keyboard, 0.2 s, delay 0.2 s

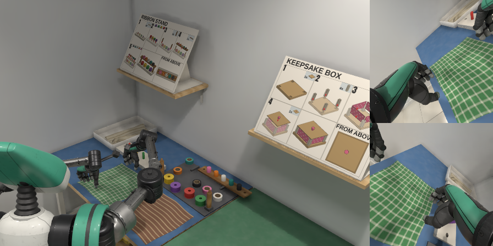R -241 1084 1603, -3 100 -1, -70 -1 72, 42, tips 15 18 124, 21 76 125, 4 75 125, -13 75 122, -28 78 109. L -397 1082 1469, 0 100 7, 57 6 -82, 42, tips 15 -18 125, 21 -75 125, 4 -75 126, -13 -76 122, -27 -78 109. Base. Camera 1165, 0 47 88, 100 -1 0

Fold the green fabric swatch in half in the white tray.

R> f1 L> x1 B 12 -6 0.9
